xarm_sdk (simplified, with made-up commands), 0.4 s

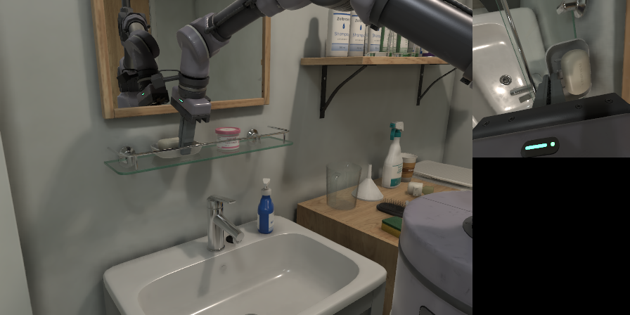R 194 -658 300, 0 -33 -95, -1 -95 33, 3. Camera 584 116 500, -56 -79 -25, -81 58 -1
arm.set_servo_cartesian([193.7, -657.6, 300.3, 160.9, -0.2, -0.2])
arm.set_gripper_position(26)

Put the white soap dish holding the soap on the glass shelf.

arm.set_servo_cartesian([194.2, -656.9, 303.2, 160.7, -0.2, -0.2])
arm.set_gripper_position(142)
